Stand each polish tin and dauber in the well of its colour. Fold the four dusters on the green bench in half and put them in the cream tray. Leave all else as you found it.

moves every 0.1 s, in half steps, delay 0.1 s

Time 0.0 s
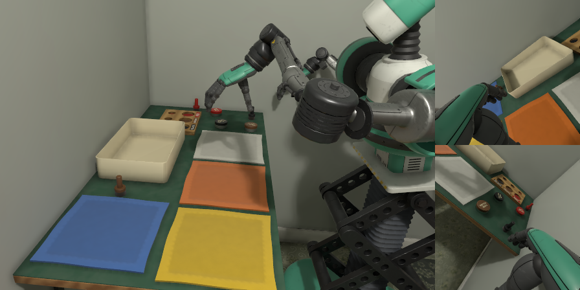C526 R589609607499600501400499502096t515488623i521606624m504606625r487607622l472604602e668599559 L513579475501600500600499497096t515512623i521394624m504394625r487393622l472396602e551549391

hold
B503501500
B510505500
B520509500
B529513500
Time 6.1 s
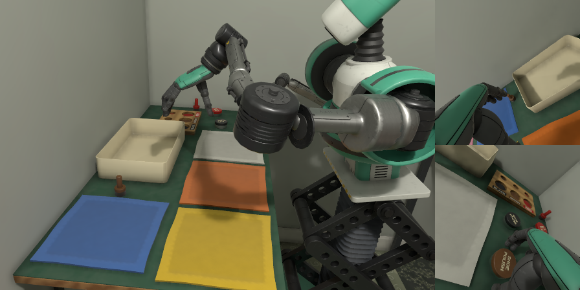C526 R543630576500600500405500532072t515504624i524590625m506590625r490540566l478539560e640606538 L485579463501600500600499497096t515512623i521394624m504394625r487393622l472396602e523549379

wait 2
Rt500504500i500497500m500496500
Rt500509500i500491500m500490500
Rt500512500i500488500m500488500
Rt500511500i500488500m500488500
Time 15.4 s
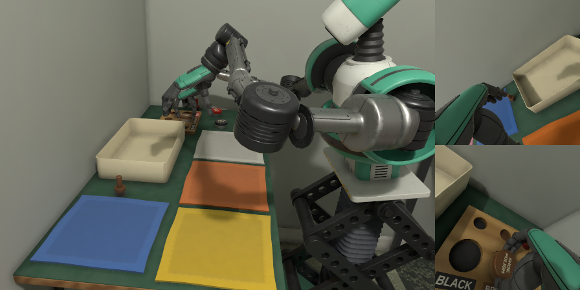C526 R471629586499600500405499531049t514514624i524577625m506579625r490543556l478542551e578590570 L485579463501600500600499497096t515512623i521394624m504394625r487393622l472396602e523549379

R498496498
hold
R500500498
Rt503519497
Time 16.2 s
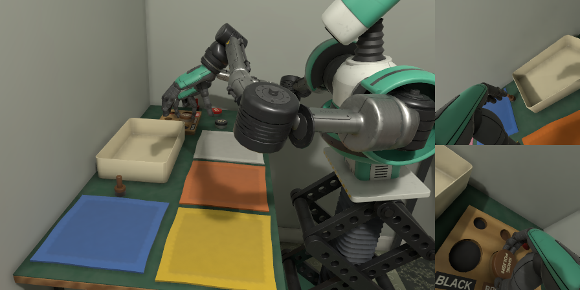C526 R471628586500600500405500531050t515514624i524577625m506579625r490543556l478542551e577590570 L485579463501600500600499497096t515512623i521394624m504394625r487393622l472396602e523549379

Rt500499500m500501500
Rt500498500i500502500m500502500
Rt500498500i500502500m500502500
Rt500495500i500505500m500505500r500500501l500500501
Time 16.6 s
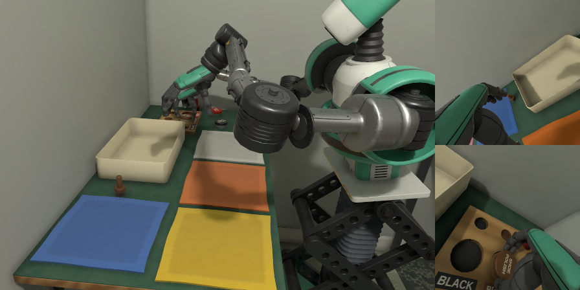C526 R471629585500600500405500531054t514512624i524579625m506581626r490543556l478542551e577590570 L484579463501600500600499497096t515512623i521394624m504394625r487393622l472396602e523549379

Rt500493500i500509500m500508500r500500503l500498504
Ri500508500r500499504l501497504
Rt501497500r500498506l500499504
Rr500500504l500500502
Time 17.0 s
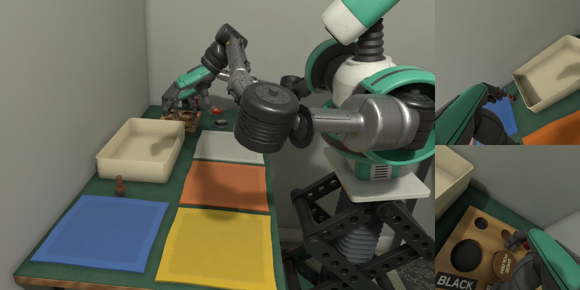C526 R471628586500600500405500531069t514505624i524588625m506589626r490542559l478539554e577590570 L485579463501600500600499497096t515512623i521394624m504394625r487393622l472396602e523549379

Rr500501503l500500502
Rr500500502
Rr500500502l501500502
hold
Rr500499501l500500502
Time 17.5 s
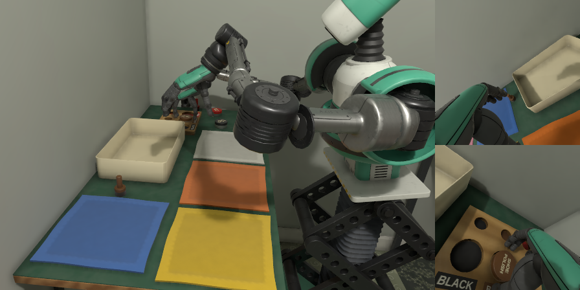C526 R471628586500600500405500531070t515504624i524589625m506589626r490541565l478539559e577590570 L485579463501600500600499497096t515512623i521394624m504394625r487393622l472396602e523549379

Rr500499501
hold
R502492500r500499501
R502484500t500499500i500501500
R504470501
R508458499500502500500i500501500m500501499
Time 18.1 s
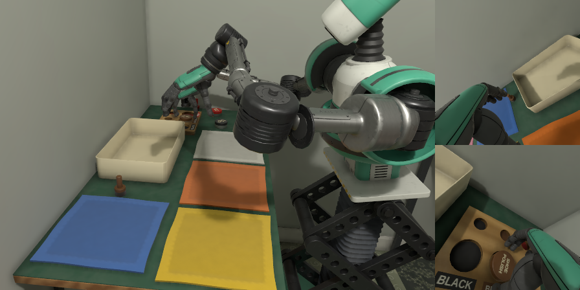C526 R471627586500600500405500531071t515504624i524589625m506589626r490540566l478539559e577589571 L485579463501600500600499497096t515512623i521394624m504394625r487393622l472396602e523549379

R525456498
R543464496m500501500
R559478495
R566488494t500499500i500501500
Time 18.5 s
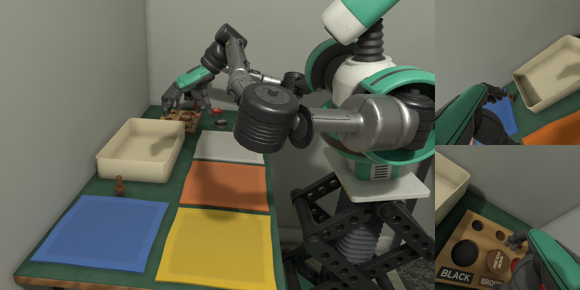C526 R477619585500600500405500532072t515504624i524590625m506591625r490540566l478539559e585585574 L484579463501600500600499497096t515512623i521394624m504394625r487393622l472396602e523549379

R568496492e566502506
R568498490e562520493
R568500490
R568498492m500501500
